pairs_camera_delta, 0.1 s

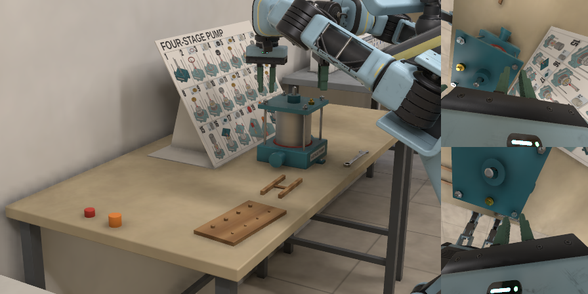R 300 -182 1972, 1 95 31, -7 -31 95, 21. L 131 -169 1929, 0 95 30, -96 -8 26, 21. Base. Camera 638, 0 -95 -30

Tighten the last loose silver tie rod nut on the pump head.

R: position x=+0 y=+0 z=+0 rotation rx=+0.0 ry=+0.2 rz=+0.1 | L: position x=+0 y=+0 z=+0 rotation rx=+0.0 ry=+0.1 rz=+0.0
